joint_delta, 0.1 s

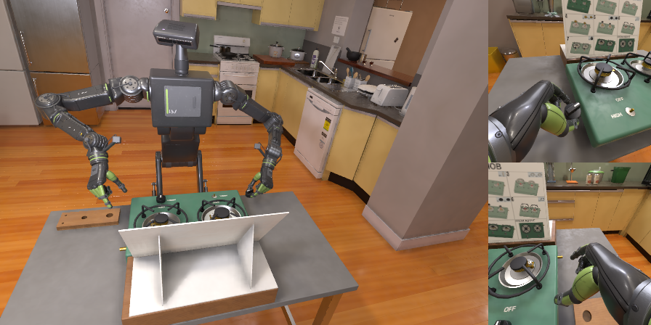R joints 42 76 -62 122 33 -41 100, 473 -263 154, 24 52 -82, 92 -39 2, 57, tips 15 -3 124, 15 96 125, 6 43 74, -10 40 66, -21 39 59. L joints -11 60 -7 112 74 -36 30, 419 269 88, 5 -63 -78, -100 -6 -1, 17, tips 14 -25 124, 15 -68 125, 6 -45 63, -10 -43 56, -22 -42 51. Torso joints 425. Camera 1334 -94 799, -82 28 -50, 26 96 11

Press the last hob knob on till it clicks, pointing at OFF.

R529527505423621568403499t500500500i500500500m500500500r500500500l500500500 L466450541578300460709485t504470489i505529489m500500500r500500500l500500500
